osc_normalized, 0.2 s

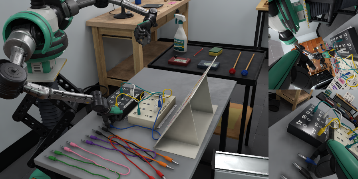R 332 -265 814, -10 6 -99, 51 86 0, 1, tips 16 36 124, 16 59 125, 6 44 63, -10 42 56, -22 41 51. L 508 107 1075, 26 -86 -43, 95 30 -1, 8, tips 15 -30 124, 15 -63 125, 6 -43 74, -10 -40 66, -22 -39 59. Base. Camera 519 -1345 1550, -5 89 -46, 100 2 -7

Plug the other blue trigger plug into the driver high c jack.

[0.008, -0.005, -0.004, 0.104, 0.177, -0.004, 0.99, 0.000, 0.000, 0.000, 0.000, 0.000, 0.000, 0.000, 0.000, 0.000, 0.000, 0.000, 0.000, 0.000, 0.000, 0.000, 0.000, 0.000, 0.000, 0.000, 0.000, 0.000, 0.82, 0.000, 0.000, 0.000, 0.000, 0.000, 0.000, 0.000, 0.000, 0.000, 0.000, 0.000, 0.000, 0.000, 0.000, 0.000, 0.000, 0.000, 0.000]
